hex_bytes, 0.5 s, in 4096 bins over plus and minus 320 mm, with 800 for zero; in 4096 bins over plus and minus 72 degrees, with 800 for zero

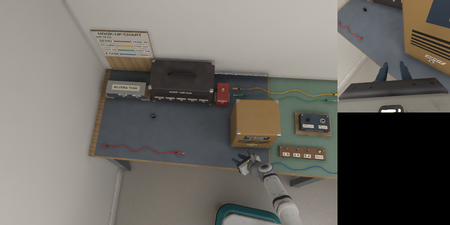R 213 1506 298, -46 76 47, 82 15 56, 32. Base. Camera 1609, -9 93 35, 100 10 0

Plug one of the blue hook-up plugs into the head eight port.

62EA0C6B19DE7CA4E3B51800800800
